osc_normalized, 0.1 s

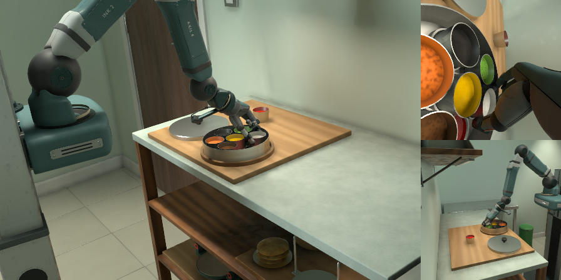R 584 45 58, 36 -40 -84, 74 67 0, 38, tips 15 10 124, 15 83 125, 6 44 73. Camera -67 -1126 606, 37 85 -38, 90 -43 -10

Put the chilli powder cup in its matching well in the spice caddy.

[0.000, 0.000, 0.028, 0.000, 0.000, 0.000, 0.21, 0.000, 0.000, 0.000, 0.000, 0.000, 0.000, 0.000, 0.000, 0.000]
